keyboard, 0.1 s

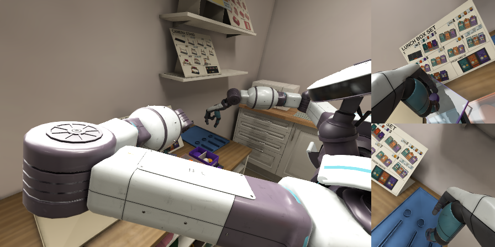R 219 474 1084, 0 100 0, -77 0 64, 26, tips 21 26 153, 22 90 155, 8 54 93. L -94 491 698, -1 100 0, 83 1 -55, 20, tips 21 -36 153, 34 -76 155, 9 -78 154. Base. Camera 628, 3 41 91, 100 -7 0

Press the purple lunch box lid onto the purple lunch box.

R> x1 L> d24 r1 w11 e3 x15
